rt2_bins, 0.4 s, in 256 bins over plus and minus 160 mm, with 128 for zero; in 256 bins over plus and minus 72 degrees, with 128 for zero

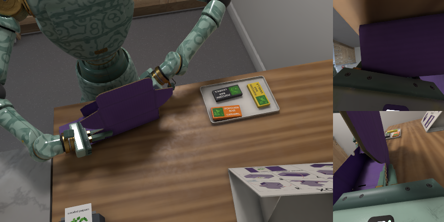R 585 -89 45, 0 97 -25, 100 0 1, 3. L 491 35 53, 1 -87 -50, 93 -17 32, 73. Base. Camera 1046 -54 876, -47 19 -86, 40 92 -2

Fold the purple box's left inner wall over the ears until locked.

0 128 128 128 128 128 128 255 130 138 111 174 148 157 86 128 128 128
